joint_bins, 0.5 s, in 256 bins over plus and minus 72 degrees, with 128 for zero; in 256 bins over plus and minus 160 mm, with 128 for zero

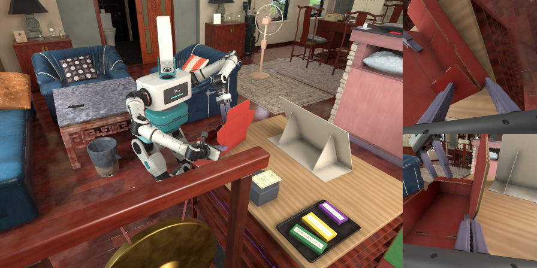R joints 92 34 -107 52 -8 72 -93, 603 -98 910, -1 93 -37, 100 0 -3, 2. L joints 128 39 -113 119 -88 60 -40, 482 94 935, 45 -21 -87, -75 44 -50, 73. Torso joints 232. Base. Camera 1247 -995 1680, -57 63 -53, 74 67 0

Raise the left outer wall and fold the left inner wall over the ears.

128 128 128 128 128 128 128 0 124 104 129 102 149 152 107 100 128 128 128 128
